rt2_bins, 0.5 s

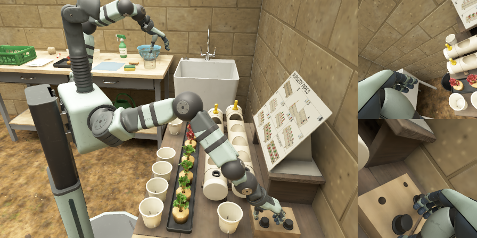R 436 -637 87, 2 1 -100, 85 -53 1, 50, tips 13 8 104, 18 70 105, 4 71 105, -10 71 102. L 467 149 483, 0 0 -100, -100 0 0, 81, tips 13 10 103, 18 -89 104, 3 -90 105, -11 -90 102. Base. Camera -118 -952 796, 47 73 -50, 84 -54 0

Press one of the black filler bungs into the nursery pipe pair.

0 128 128 114 128 128 128 236 128 140 128 128 115 128 128 114 128 128 114 128 128 128 128 128 128 128 0 128 128 128 128 128 128 128 128 128 128 128 128 128 128 128
